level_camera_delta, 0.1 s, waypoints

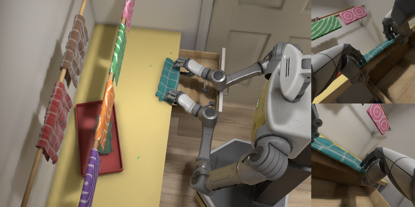R 126 1676 1106, -60 71 36, -61 -70 37, 38, tips 14 23 134, 25 78 135, 6 78 135, -11 78 131. L 92 1685 931, -57 72 40, 58 70 -42, 40, tips 14 -23 134, 25 -79 135, 7 -79 135, -11 -79 131. Base. Camera 2441, 0 88 47, 100 0 0

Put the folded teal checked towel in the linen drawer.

R505507501500500499490t501504500i500493500m500493500r500493500 L507498501500500500489t501494500i500506500m500506500r500507500 B500500500
